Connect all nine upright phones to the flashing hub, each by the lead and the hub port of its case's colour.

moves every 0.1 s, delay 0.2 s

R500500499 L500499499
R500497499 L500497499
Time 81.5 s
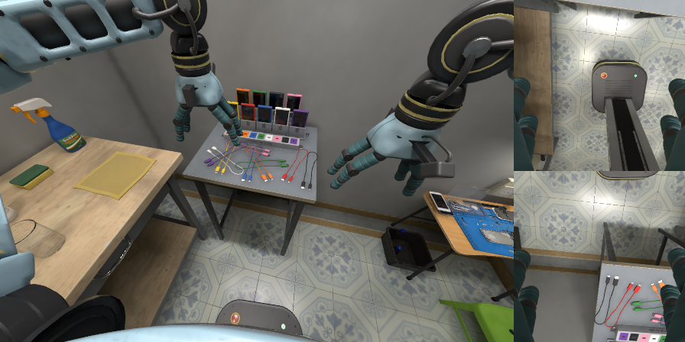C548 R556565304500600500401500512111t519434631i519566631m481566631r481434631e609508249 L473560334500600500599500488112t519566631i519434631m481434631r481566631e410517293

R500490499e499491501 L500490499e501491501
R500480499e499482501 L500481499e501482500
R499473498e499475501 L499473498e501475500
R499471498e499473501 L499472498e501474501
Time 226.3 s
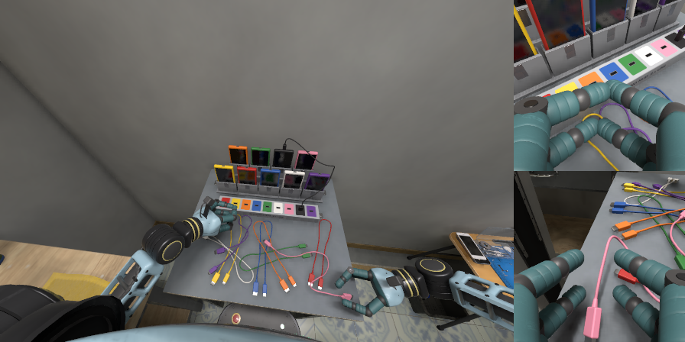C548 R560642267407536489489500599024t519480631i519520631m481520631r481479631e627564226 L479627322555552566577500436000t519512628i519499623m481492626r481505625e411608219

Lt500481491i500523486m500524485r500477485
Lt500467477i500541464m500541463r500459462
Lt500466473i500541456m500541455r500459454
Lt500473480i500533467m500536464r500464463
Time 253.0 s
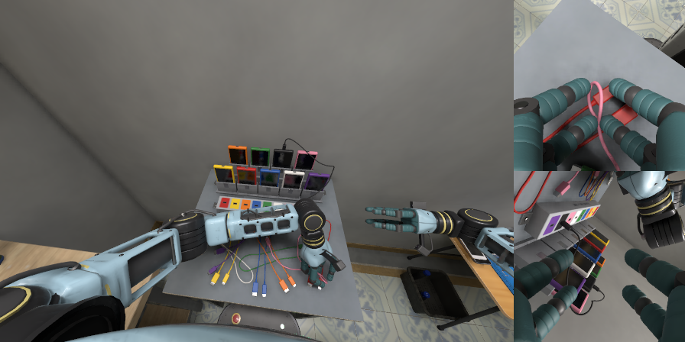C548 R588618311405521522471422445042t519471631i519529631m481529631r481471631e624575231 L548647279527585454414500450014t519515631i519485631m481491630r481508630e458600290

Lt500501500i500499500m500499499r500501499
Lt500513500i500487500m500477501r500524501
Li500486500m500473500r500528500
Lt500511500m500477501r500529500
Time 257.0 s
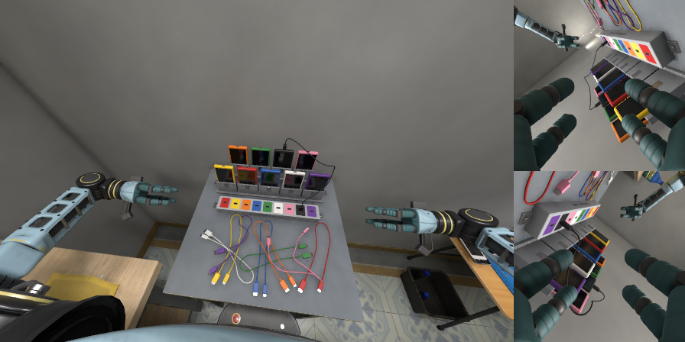C548 R588617311405521522471422445042t519471631i519529631m481529631r481471631e625575231 L430617329598521498484578561042t519529631i519471631m481471631r481529631e384586256

L503499497493496500500t500492500i500509500m500508500r500492500
L509498495486492501500t500489500i500512500m500512500r500488500
L522499495476487501500t500489500i500512500m500512500r500488500
L536500497469483501500t500497499i500507498m500506498r500494498e495496481
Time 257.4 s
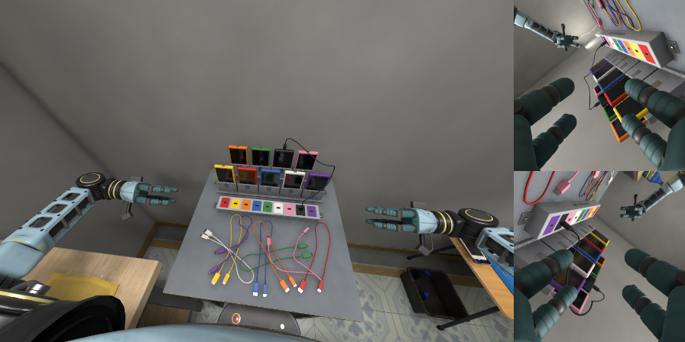C548 R588617311405521522470422445042t519471631i519529631m481529631r481471631e625575231 L430617329598521500483580557035t519525631i519474631m481474631r481526631e384585255

L551503497464480500500t500483494i500526488m500526489r500474489
L563505497462479498500t500496499i500508498m500507498r500492498
L569506495463479497500t500482493i500526487m500526487r500474487e497496492
L572507493465479496500t500505503i500490505m500492504r500508504e498496499
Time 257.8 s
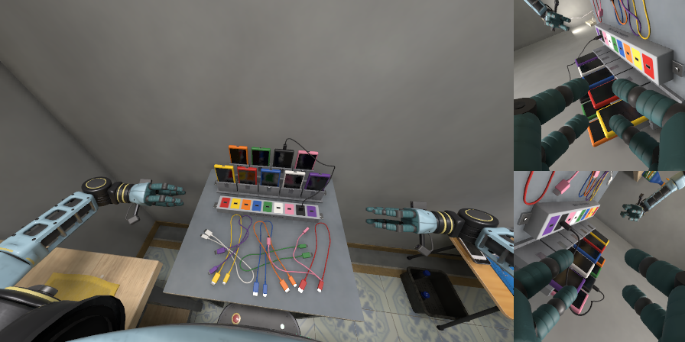C548 R588617311405521522471422445042t519471631i519529631m481529631r481471631e625575231 L443618329596524511474594522003t519512628i519492627m481491627r481509627e382584249

L573508491467480496500t500492497i500510496m500512495r500488495e500498506
L574509489469480495500t500505503i500489505m500492504r500509504e503503512
L573509489470480494500e506507519
L571509488472481493500r500508503e508507528
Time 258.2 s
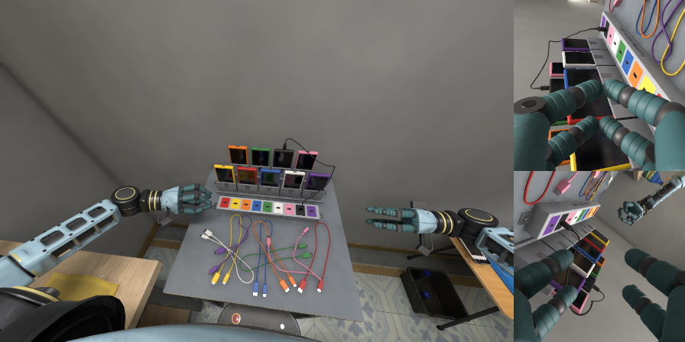C548 R588617311405521522470422445042t519471631i519529631m481529631r481471631e624575231 L467621327594528522478595477000t519509628i519496627m481494627r481506628e382584250

L558506490478485494500e508504530
L543505492483489495500e507500529
L531504494488492496500e506496528
L527504494489493496500e506490534
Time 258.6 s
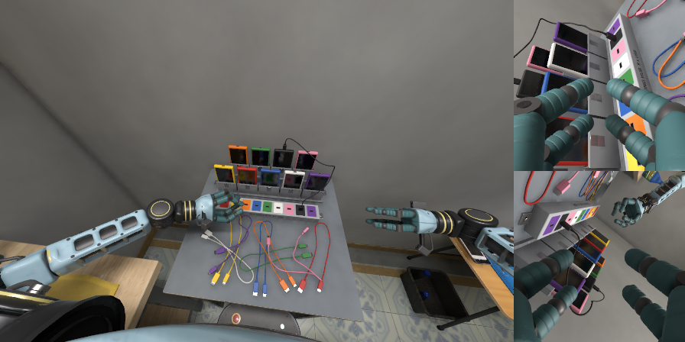C548 R588617311405521522471422445042t519471631i519529631m481529631r481471631e624575231 L489624324590529532492584446011t519514631i519487631m481487631r481514631e384585259

L527503494490493496500e508481544
L534504493487491495500e516477556
L547507491481487493500
L558514488475483492500
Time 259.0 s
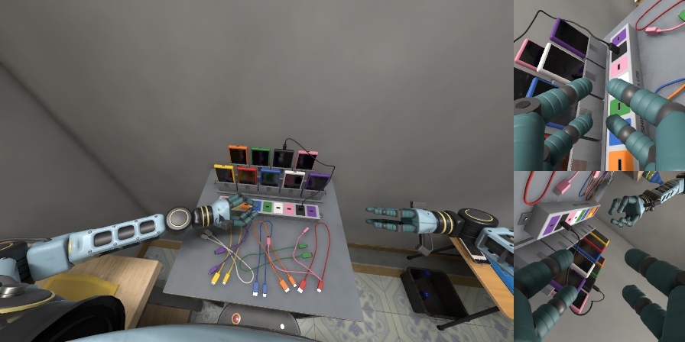C548 R588617311405521522470422445042t519471631i519529631m481529631r481471631e624575231 L499625323588529537502576435011t519514631i519486631m481486631r481514631e388581273

L565520485472480491500
L567522483470478489500
L566522481469477485500
L560523482469476483500
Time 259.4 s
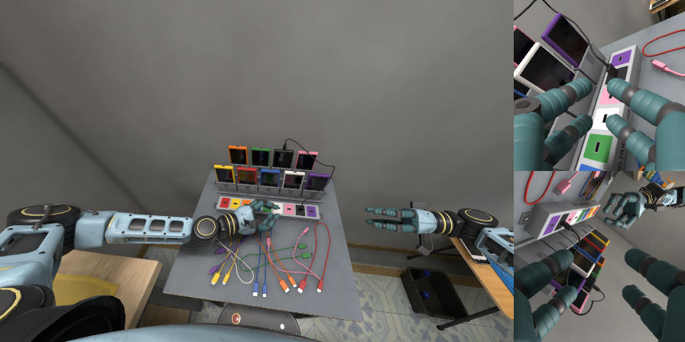C548 R588618311405521522470422445042t519471631i519529631m481529631r481471631e624575231 L519630320584531546524555420011t519514631i519486631m481486631r481514631e404587289

L551524484469475481500e557556475
L538526488473477482500
L524527491480483486500
L512523495488489491500
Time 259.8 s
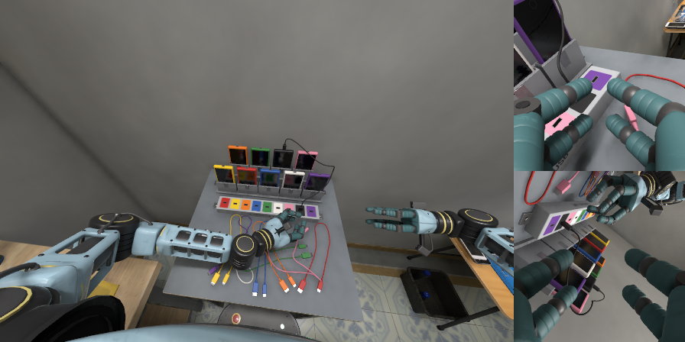C548 R588618311405521522471422445042t519471631i519529631m481529631r481471631e624575231 L538637315576533556553517417011t519514631i519486631m481486631r481514631e423604284

L505515497
hold
hold
hold
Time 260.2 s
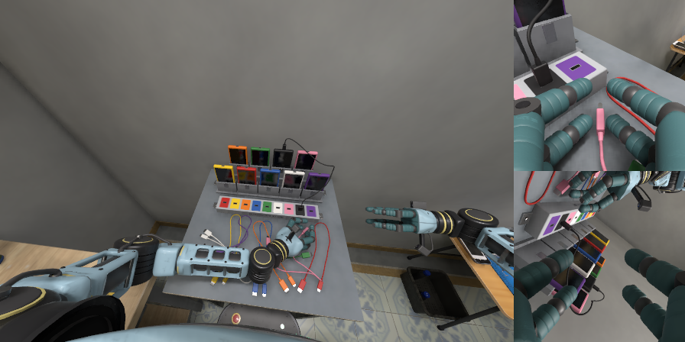C548 R588617311405521522471422445042t519471631i519529631m481529631r481471631e624575231 L543644313572534560564500423011t519514631i519486631m481486631r481514631e429610279

hold
L499500500
L500501502
L501502503501499500500
L501503502
L501504501
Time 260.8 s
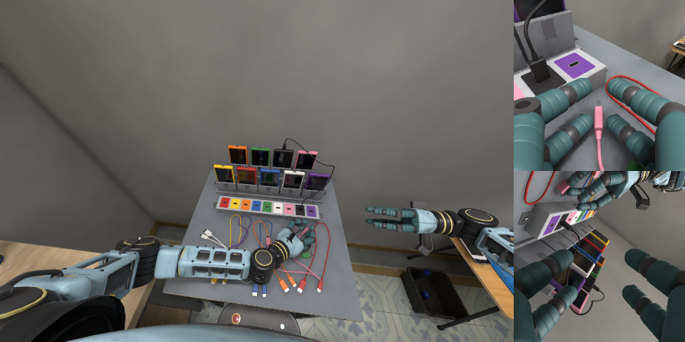C548 R588617311405521522471422445042t519471631i519529631m481529631r481471631e624575231 L543645314572534561565500424011t519514631i519486631m481486631r481514631e429610278

L500505500
L499505499
L499504499
L499504499
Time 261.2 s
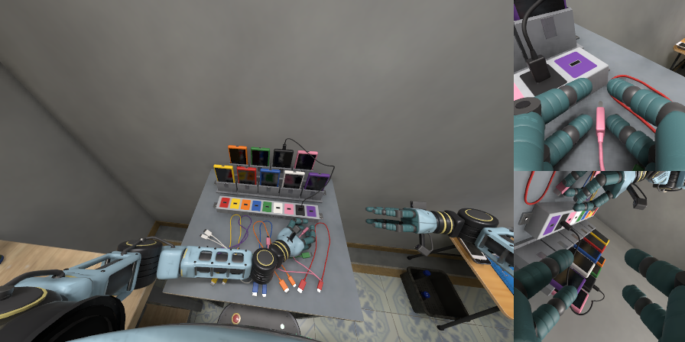C548 R588617311405521522471422445042t519471631i519529631m481529631r481471631e624575231 L544647315571534562565500424011t519514631i519486631m481486631r481514631e430610278

L499503499
L499503499
hold
L499499499
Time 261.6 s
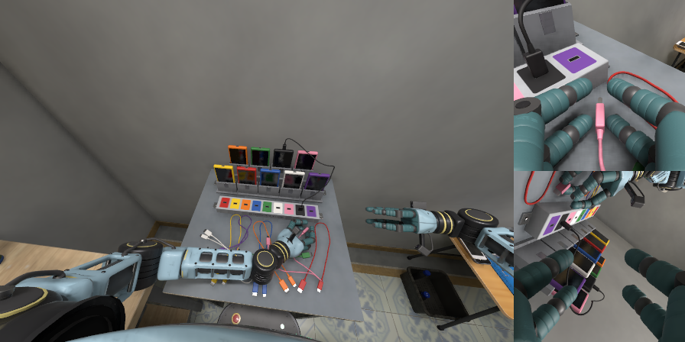C548 R588617311405521522471422445042t519471631i519529631m481529631r481471631e624575231 L544648314571534562565500424011t519514631i519486631m481486631r481514631e430611277

hold
hold
hold
Lr500501501
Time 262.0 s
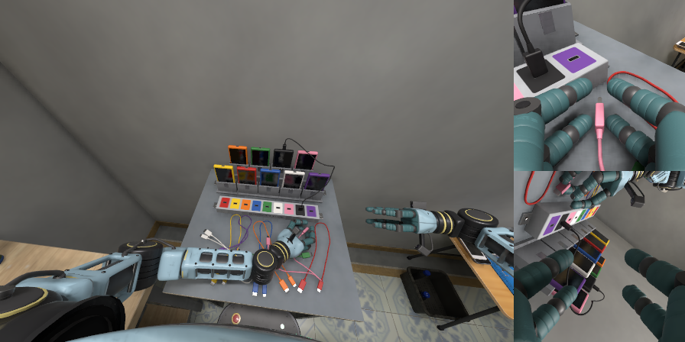C548 R588617311405521522471422445042t519471631i519529631m481529631r481471631e624575231 L544648314571534562565500424011t519514631i519486631m481486631r481514631e430611277

hold
Lt500509500i500493500m500506500r500494500
L499500500t500513500i500487500m500513496r500484494
Lm500512496r500477489
Lm500513494r500478488
Lm500520490r500478488
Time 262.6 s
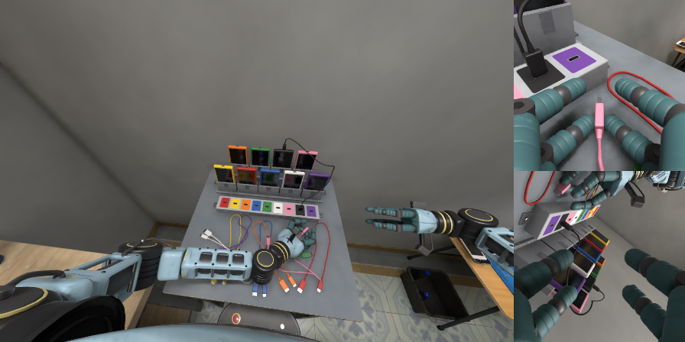C548 R588617311405521522471422445042t519471631i519529631m481529631r481471631e624575231 L544648314571534562565500424032t519525631i519477631m481490631r481509630e430611277

Lr500478487
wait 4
L499485499501501500500
L500472498503503501500
L503462495513511503500
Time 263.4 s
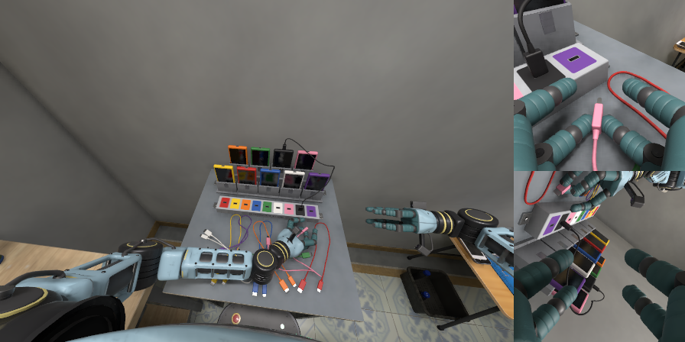C548 R588617311405521522471422445042t519471631i519529631m481529631r481471631e624575231 L544648314571534562565500424037t519527631i519473631m481489631r481508630e430610278

L506462492523519506500
L507466490532524508500
L507470490535526509500
L505475490536526509500
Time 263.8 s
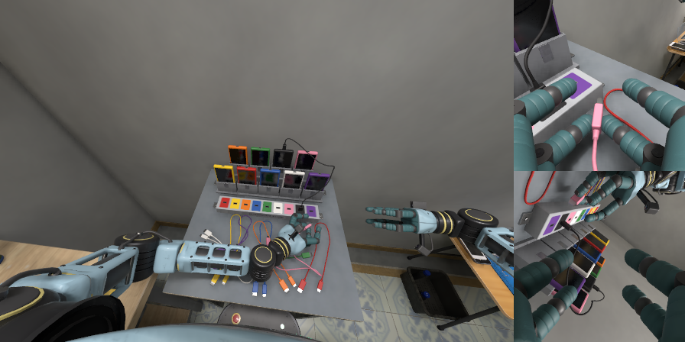C548 R588617311405521522471422445042t519471631i519529631m481529631r481471631e624575231 L545636313578528556554516417037t519527631i519473631m481489631r481508630e427605284

L503478491537526509500
L501482492537526510500
L499485493537525510500
L497488494537525511500
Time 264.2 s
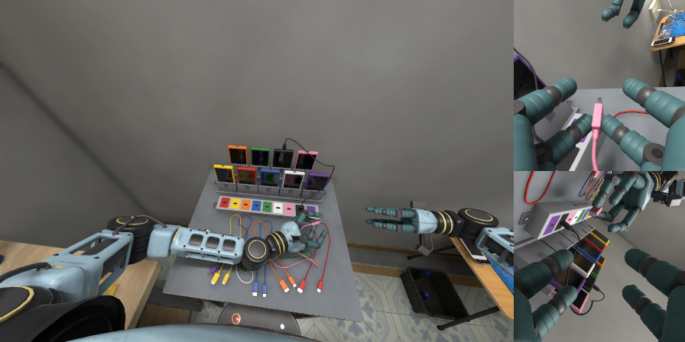C548 R588617311405521522471422445042t519471631i519529631m481529631r481471631e624575231 L548627309590516540525556421037t519527631i519473631m481489631r481508630e424598291

L495490495537524511500
L493492497537524511500
L493493498537525510500
L491497500536524511500
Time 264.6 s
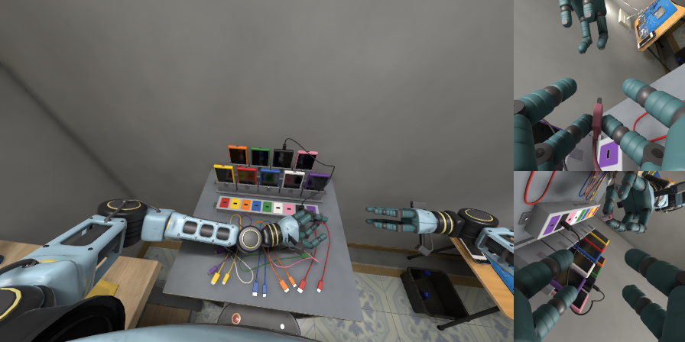C548 R588617311405521522471422445042t519471631i519529631m481529631r481471631e624575231 L547623307597515520497586449037t519527631i519473631m481489631r481508630e421590296

L488501503536523512500
L486503506536523512500
L485503507536525511500
L484504509535526512500
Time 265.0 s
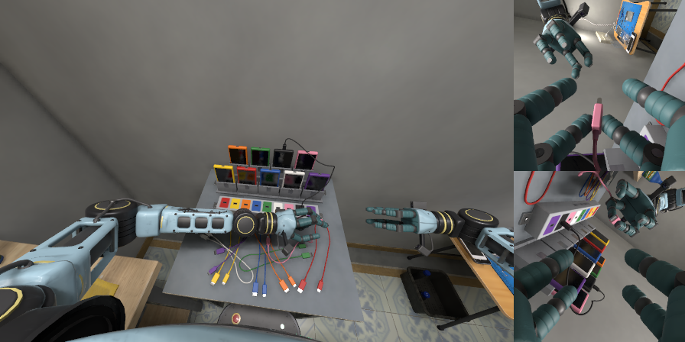C548 R588617311405521522471422445042t519471631i519529631m481529631r481471631e624575231 L545623307597524501476597493037t519527631i519473631m481489631r481508630e417594292

L483504511535526512500
L482505514535527513500
L481506516534527514500
L480506519533528515500
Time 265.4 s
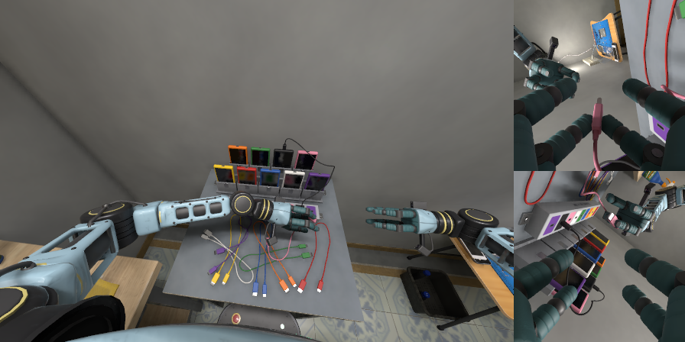C548 R588617311405521522471422445042t519471631i519529631m481529631r481471631e624575231 L539625310591540486468586540037t519527631i519473631m481489631r481508630e418591294

L479506522532528515500
L478507525531529516500
L478507526530530517500
L478507528529530519500
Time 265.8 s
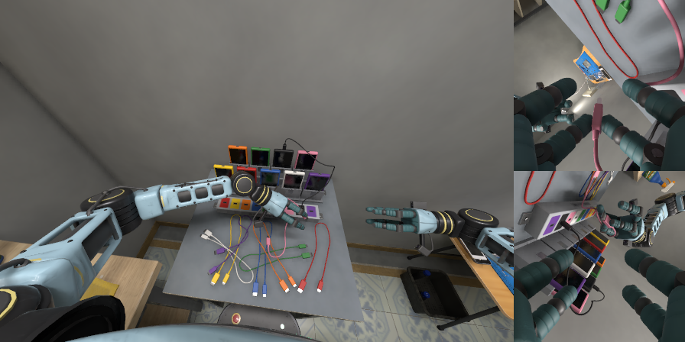C548 R588617311405521522471422445042t519471631i519529631m481529631r481471631e624575231 L532628317576561478476558578037t519527631i519473631m481489631r481508630e421585300

L479507529528530520500e525471520
L483508531525530522500
L488511531523529522500
L501515524516521516500
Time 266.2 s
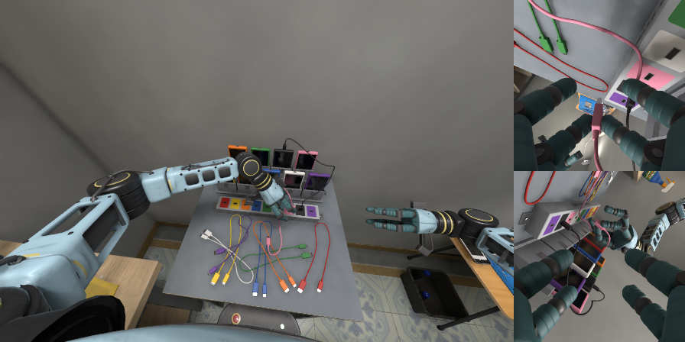C548 R588617311405521522471422445042t519471631i519529631m481529631r481471631e624575230 L525631326553582479499525597037t519527631i519473631m481489631r481508630e428576306

L513518516509511509500
L515514507
hold
L503502500
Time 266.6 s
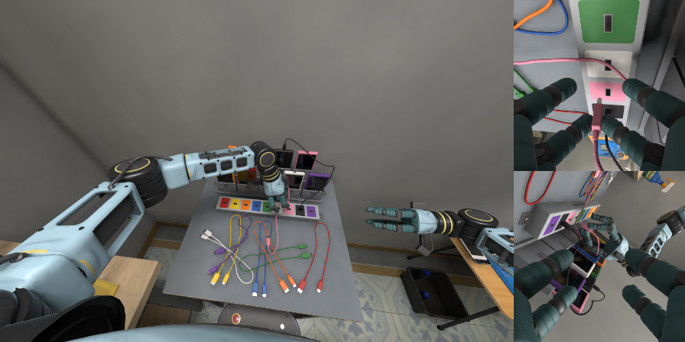C548 R588618311405521522471422445042t519471631i519529631m481529631r481471631e624575230 L525637334533593484518511598037t519527631i519473631m481489631r481508630e440574308

hold
hold
L499500499
L499500499501500501500
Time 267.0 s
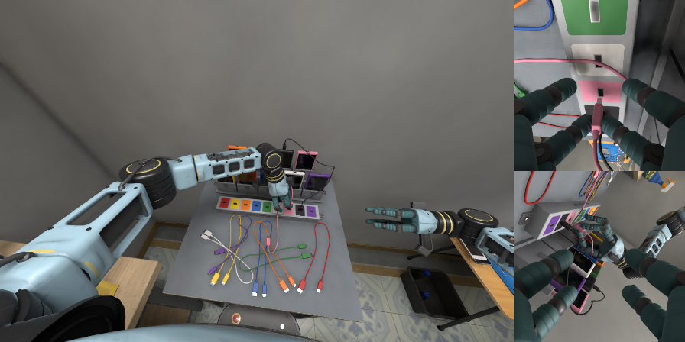C548 R588618311405521522471422445042t519471631i519529631m481529631r481471631e624575230 L527638335533593485518510598037t519527631i519473631m481489631r481508630e442574308

L499500499501500503500
L500501499502501504500
L500501498503501505500
L500502498503501505500
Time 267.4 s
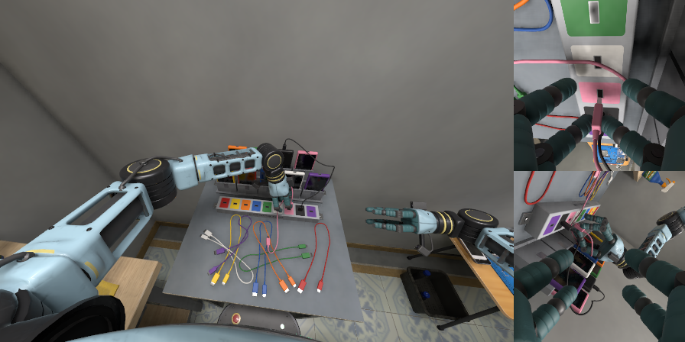C548 R588618311405521522471422445042t519471631i519529631m481529631r481471631e624575230 L527638335530594486518509598037t519527631i519473631m481489631r481508630e443574308

L499503498
L499504499
L499505498
L499505499
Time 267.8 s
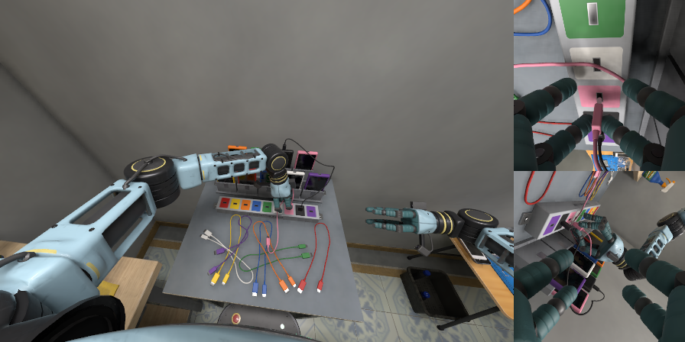C548 R588618311405521522471422445042t519471631i519529631m481529631r481471631e624575230 L527639335526596488518508598037t519527631i519473631m481489631r481508630e444573309

L498503499
L498502500
L497502500
hold
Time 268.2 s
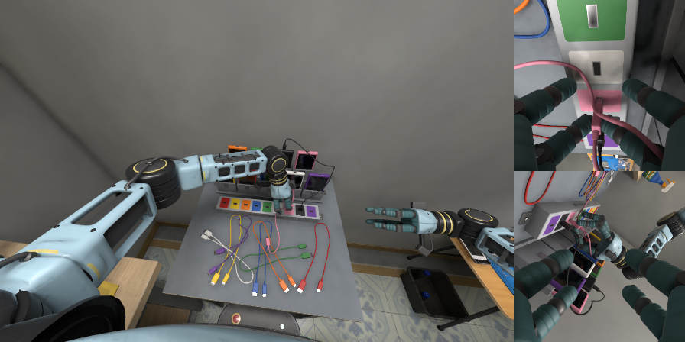C548 R588618311405521522471422445042t519471631i519529631m481529631r481471631e624575231 L527641335526596488518508598037t519527631i519473631m481489631r481507630e445574308

L498504500
L499505499
L499506499
L499507499
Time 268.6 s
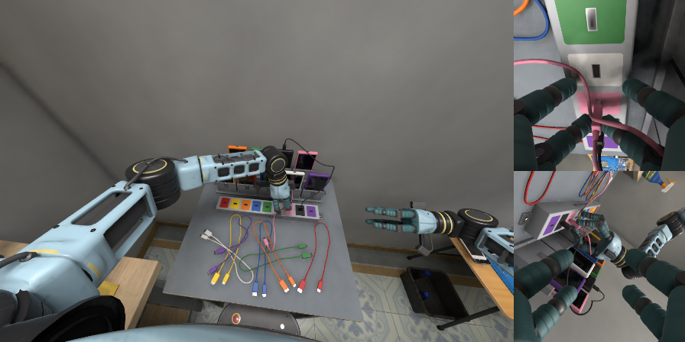C548 R588618311405521522471422445042t519471631i519529631m481529631r481471631e624575231 L527641335526596488518508598037t519527631i519473631m481489631r481507629e445574309

L499508499
L499508499
Lr500493497
Lt500501501r500488495
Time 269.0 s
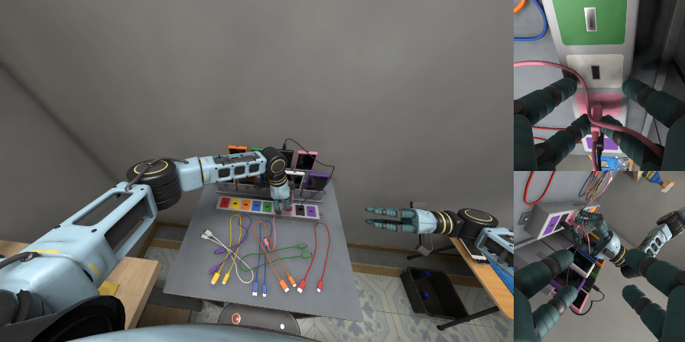C548 R588618311405521522471422445042t519471631i519529631m481529631r481471631e624575231 L527642335527596488518507598037t519526631i519473631m481488631r481507629e445575309

L498507499r500484492
Lt500502502r500480489
Lt500503502r500479488
Lt500504502m500505497r500491493
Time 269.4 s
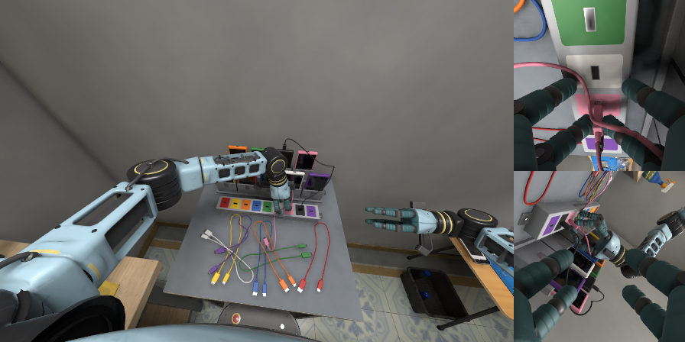C548 R588618311405521522471422445042t519471631i519529631m481529631r481471631e624575231 L527642336527596489518507598036t518526631i519473631m481490630r481508629e445575309

Lt501505502m500491500r500501496
Lt501506502m500488499r500509498
Lt502507501m500488499r500511498
Lt502508501m500496500r500513501
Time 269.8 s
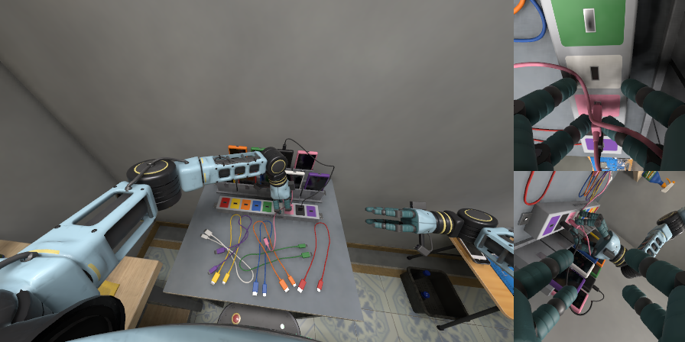C548 R588618311405521522471422445042t519471631i519529631m481529631r481471631e624575231 L527642336526596489518506598036t518526631i519473631m481484630r481510627e445574309

Lt502509500m500504500r500504502
Lm500507501r500499503
Lt501509501r500496502
hold
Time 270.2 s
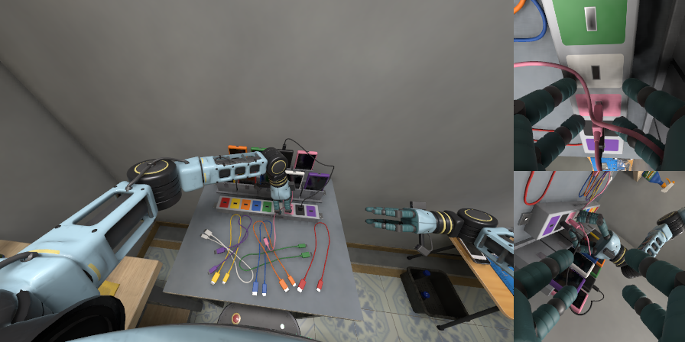C548 R588618311405521522471422445042t519471631i519529631m481529631r481471631e624575232 L527642336526596489518506598038t519527630i519473631m481482630r481519628e445574309

Lt500508503m500502500
Lt500508504i500499501
Lt499507504i500499500
Lt500507504
hold
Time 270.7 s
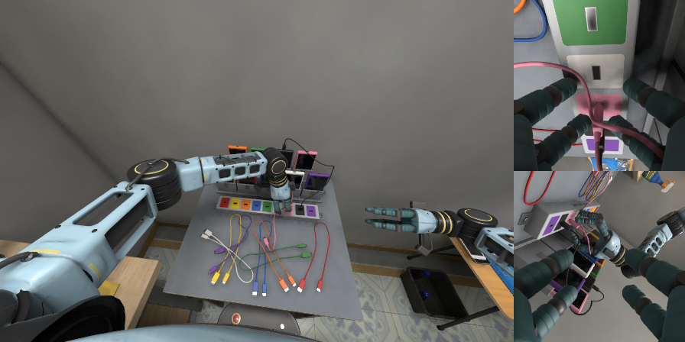C548 R588618311405521522471422445042t519471631i519529631m481529631r481471631e624575232 L527642336526596489518506598038t518527632i519473631m481485631r481516629e445574309

Lt501508501
L499506499t502509499
L500502500t502509497i500501500
L499497500499499499500t503509497
L499493500501498498500t502508497
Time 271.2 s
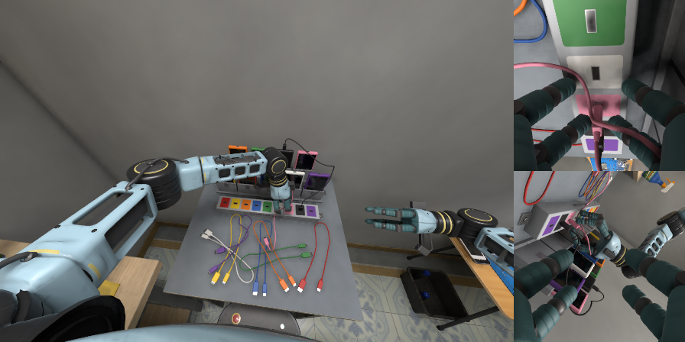C548 R588618311405521522471422445042t519471631i519529631m481529631r481471631e624575232 L527642336526596489518506598038t518527632i519473631m481485631r481516629e445574309

L499488498504496498500t500498499
L499487497505495498500t499494501
L499489498505495498500t498493502
Lt499495502r500500501
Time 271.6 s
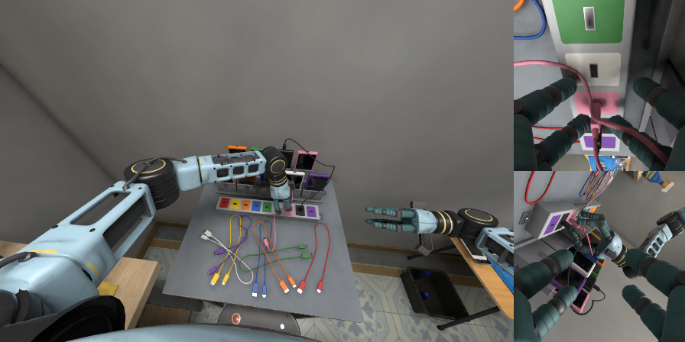C548 R588618311405521522471422445042t519471631i519529631m481529631r481471631e624575230 L527640335527596492515504599044t520533629i519473631m481485631r481516629e442573308

Lt499497501
Lr500500501
Lr500500501
hold
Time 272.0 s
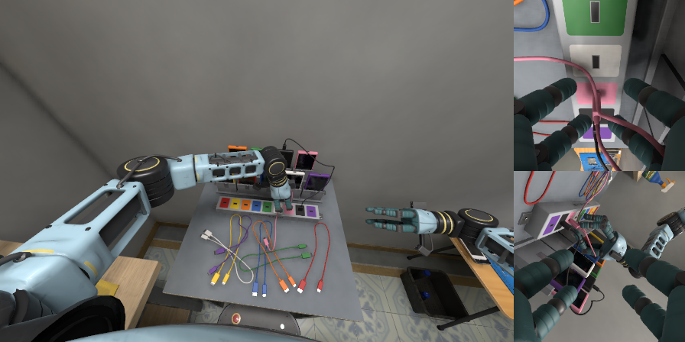C548 R588618311405521522471422445042t519471631i519529631m481529631r481471631e624575230 L527638335529596496512500599038t519527631i519473631m481485631r481516630e441573309

Lm500507501r500494501
Lm500517494r500482494
hold
Lm500517491
Lm500521488r500482489
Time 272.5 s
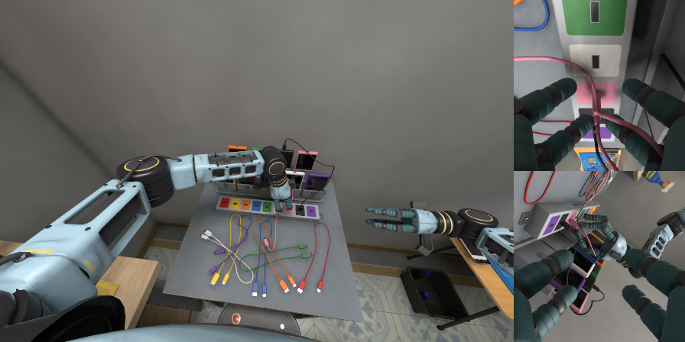C548 R588618311405521522471422445042t519471631i519529631m481529631r481471631e624575230 L527638335529596496512500599037t519527631i519473631m481491630r481509630e441573309

Lm500521488r500479488
hold
hold
hold
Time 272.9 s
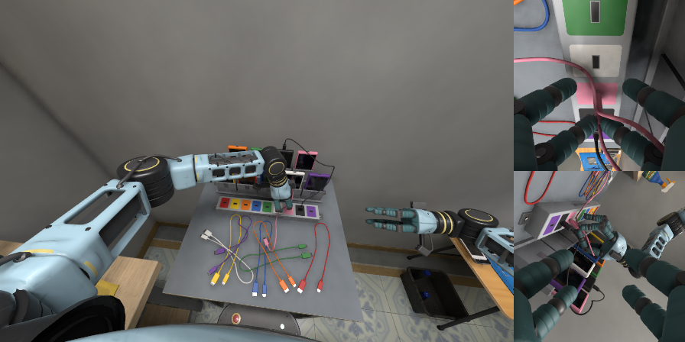C548 R588618311405521522471422445042t519471631i519529631m481529631r481471631e624575230 L527638335529596496512500599037t519527631i519473631m481492630r481508629e441573309

hold
hold
hold
L498498499
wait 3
L498499499
L498501498
L497502497
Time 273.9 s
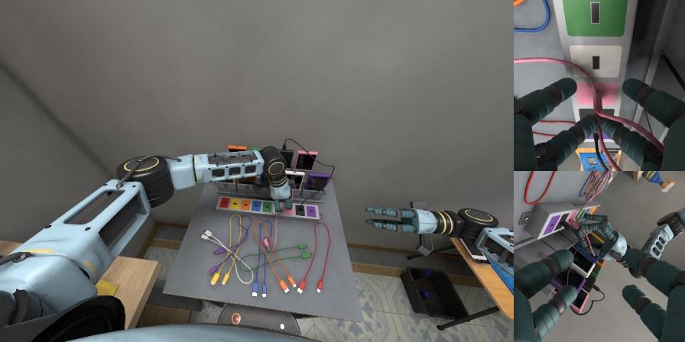C548 R588618311405521522471422445042t519471631i519529631m481529631r481471631e624575230 L527638335529596496512500599037t519527631i519473631m481492630r481508629e440573309

L498504497
L498505498
L499507498e502500500
L499508499
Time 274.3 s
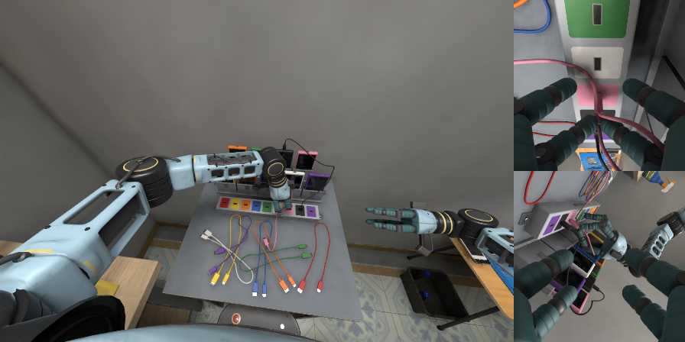C548 R588618311405521522471422445042t519471631i519529631m481529631r481471631e624575231 L527638335529596496512500599037t519527631i519473631m481492629r481508629e440573309

L499510499
hold
L498508499
L498506499
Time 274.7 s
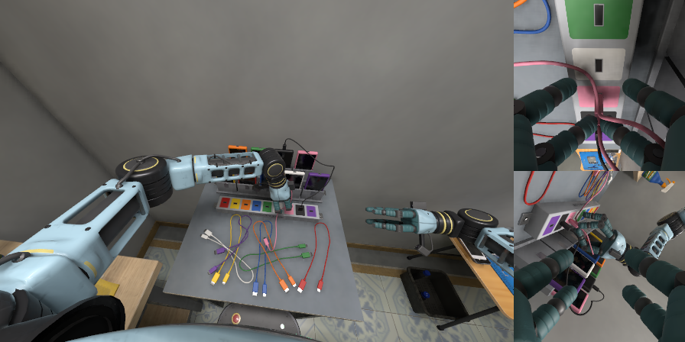C548 R588617311405521522471422445042t519471631i519529631m481529631r481471631e624575231 L527639335530595496512500599037t519527631i519473631m481492629r481507629e440573309

hold
hold
R496498495494504501500t500505500i500495500m500495500r500505500 L498502500m500505496r500496497
R493497490488507501500t500512500i500487500m500488500r500512500e505484484 L498499500500500500500t500503500i500497500m500473501r500528502
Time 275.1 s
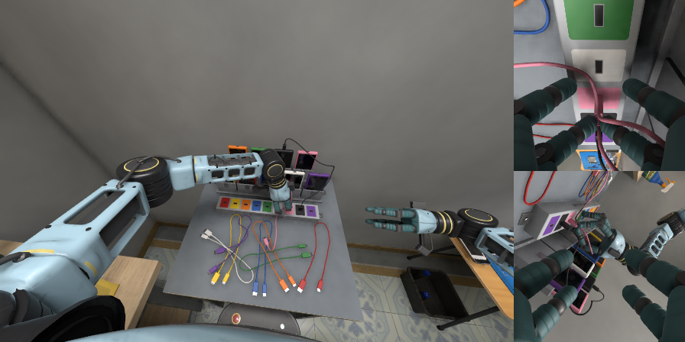C548 R588617311405521522471422445042t519471631i519529631m481529631r481471631e624575231 L527640335530595496512500599037t519527631i519473631m481492629r481507629e440573309

R486497487481512503500t500512500m500488500r500512500e507475480 L498498500m500469501r500533502
R480498488477515504500t500506499i500491498m500491498r500509498e505477478 Lm500468501
R473500489474517506500t500504500i500496500m500497500r500503500e503481478 Lt500501500m500490500r500509500
R466502489471520508500t500513495i500481492m500482493r500518493e499492473 Lm500503500r500498500
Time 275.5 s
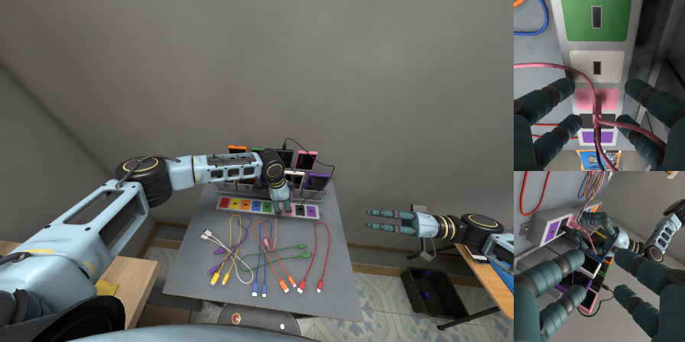C548 R584617308407523529467413464019t519482631i519518631m481518631r481482631e626568225 L527639334530595496512500599042t519529631i519471631m481467631r481533631e440573309

R459504489469522509500t500504499i500495499m500495499r500505499e494505467 L495497499m500508501r500493500
R453506489468524511500t500499501i500502501m500501501r500499501e490514463 L483493501
R449507490468525512500r500492503e487520465 L469486501499497497500
R445508490469525514500e487520472 L459479500496490489500
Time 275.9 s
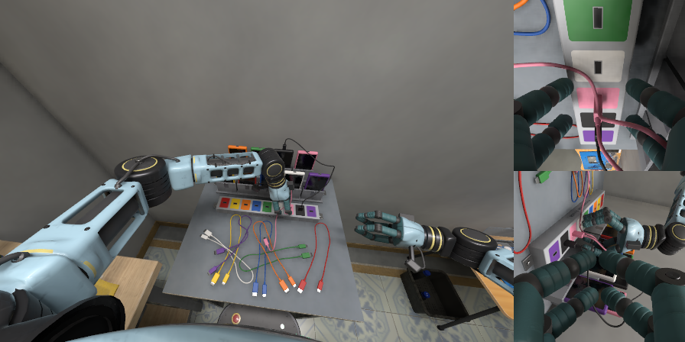C548 R572619305413527542473404504006t519488630i519510629m481511629r481490629e625567215 L525638335530595496512500599043t519530631i519471631m481469631r481531631e438572309

R442509492470526516500e489518481 L451475497493483482500
R440510493471526517500t500499500e492516492 L442477493490479477500
R439511494472527519500e495517503 L434481490488478476500
R439512494473527520500 L429486488487480477500r500501501
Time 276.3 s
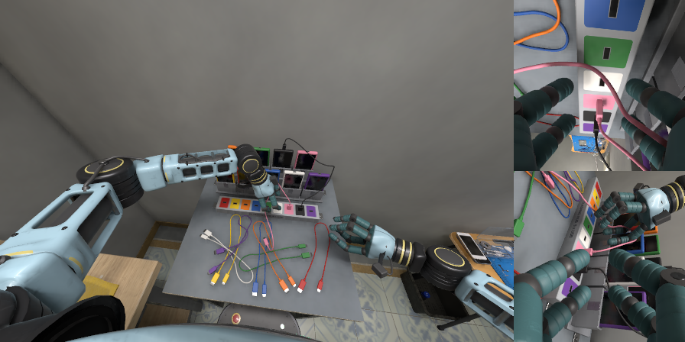C548 R554622303423530556496410543015t519484631i519516631m481516631r481484631e621573208 L511631334545589496497505600043t519530631i519471631m481470631r481528631e417572304

R441513494474527522500 L426489488487482479500
R443514494475527522500 L425490490487484480500r500504501
R445517494476527523500 L425491489487486481500r500502500
R447518494477526524500 L427491490487487481500
